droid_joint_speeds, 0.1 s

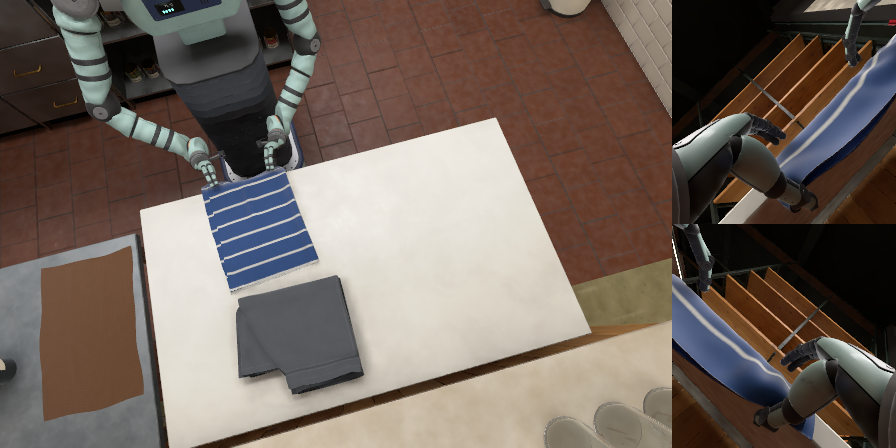R joints 28 28 -79 71 -71 -94 164, 461 -104 835, 96 18 -20, 18 13 97, 63, tips 13 2 104, 18 77 106, 3 79 105. L joints 16 18 -57 66 -100 -77 162, 458 81 824, 96 -17 -21, -19 14 -97, 75, tips 12 4 104, 18 -82 105, 3 -84 105. Torso joints 307. Base. Camera 1020 160 1943, -28 5 -96, 30 95 -4

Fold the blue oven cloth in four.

[-0.04, 0.03, 0.00, 0.07, -0.01, -0.02, -0.04, 0.33, 0.000, -0.054, -0.003, 0.000, 0.038, -0.001, 0.000, 0.009, 0.000, -0.06, 0.05, -0.01, 0.13, 0.00, 0.02, -0.07, 0.13, 0.000, -0.027, 0.001, 0.000, 0.044, -0.010, 0.000, 0.024, 0.000, 0.000, 0.000, 0.000, 0.00]
